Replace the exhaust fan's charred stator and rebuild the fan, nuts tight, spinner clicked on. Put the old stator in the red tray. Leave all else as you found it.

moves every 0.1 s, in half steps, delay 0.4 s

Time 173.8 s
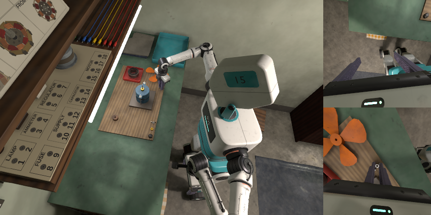C558 R520805488500600500558500419015e592727508 L547758306500600500492500600128e575708239

R434430481
R427440479
R423454477e423454477
R426466478
R439480482
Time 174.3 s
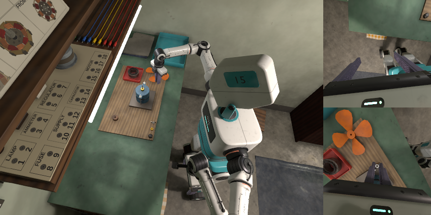C558 R509783485500600500558500419015e578721507 L547758306500600500492500600128e575708239

R456496487
R474506493
R490512498
R498510501
hold
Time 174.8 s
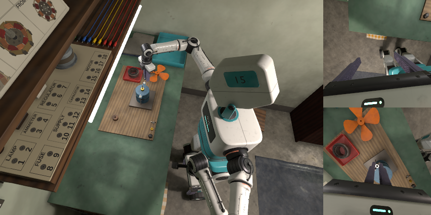C558 R490774479501600500558499419015e561712500 L546758306500600500492500600128e575708239

hold
R500500500
hold
hold
R500506500
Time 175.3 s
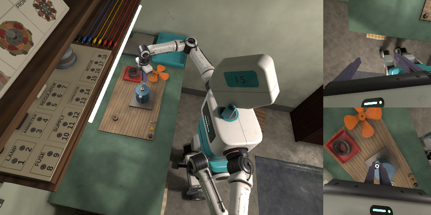C558 R488775479500600500558500419015e560712500 L546758306500600500492500600128e575708239

R500512500
R500514500
R500512500
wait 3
R500506500
R500510500500508500500
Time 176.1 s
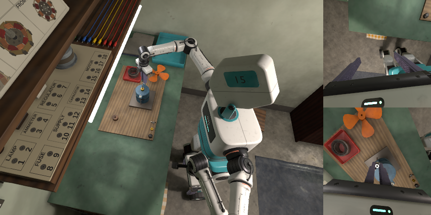C558 R488778479500600500558500419015e560713500 L547758306500600500492500600128e575708239

R500508500500546500500
R500502500501588502500
R500502500500606500500
R500502500500608500500e499494498
R500502500500608500500
